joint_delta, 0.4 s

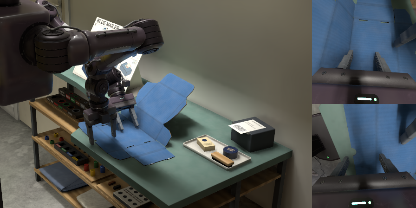R joints 92 9 -123 105 -58 -12 102, 370 -17 21, 9 -1 -100, 99 -14 9, 80. L joints 82 25 -124 75 -18 30 54, 508 6 18, -10 -67 -73, -99 14 0, 56. Torso joints 782. Base. Camera -607 -1423 901, 60 69 -40, 76 -65 3

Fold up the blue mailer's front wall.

R502502501499500504496500 L492492496490500494498500 T499 B500500500
